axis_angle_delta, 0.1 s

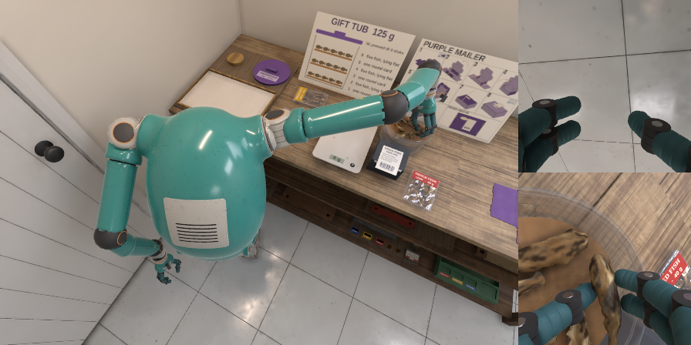R 228 -792 856, -37 -23 -90, -86 -27 42, 16, tips 0 -15 145, 12 16 147, -12 21 145. L -250 251 340, -30 -11 -95, 77 -61 -17, 39, tips 0 29 146, 12 -28 146, -12 -28 146. Base. Camera -454 -212 1678, 51 4 -86, 4 -100 -3

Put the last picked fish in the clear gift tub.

right position: -0.1 0.0 -1.1; rotation: 0.47 -0.82 0.33 0.1; gripper: 0.1; thumb: 0.0 0.5 -0.2; index: 0.0 -0.7 -0.3; middle: 0.0 -0.1 0.0
left gripper: 4.0; thumb: 0.0 0.0 0.0; index: 0.0 0.0 0.0; middle: 0.0 0.0 0.0
base: 0.0 0.0 0.0
